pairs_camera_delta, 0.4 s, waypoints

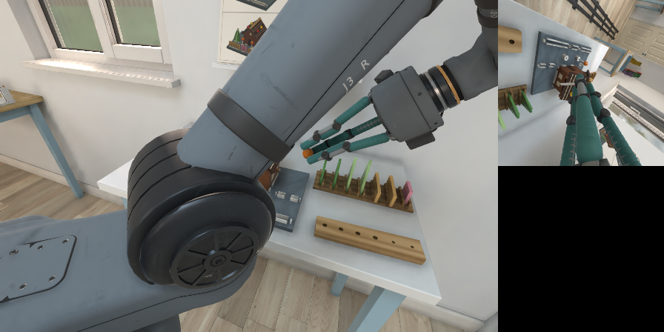R 128 -30 455, -68 38 63, -62 16 -77, 20. Base. Camera 1248, 1 -83 -56

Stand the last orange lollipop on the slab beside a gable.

position x=-70 y=-2 z=+16 rotation rx=-10.9 ry=+7.7 rz=+21.4 grip=-3 | base forward=+0 left=+0 turn_left=+0.0
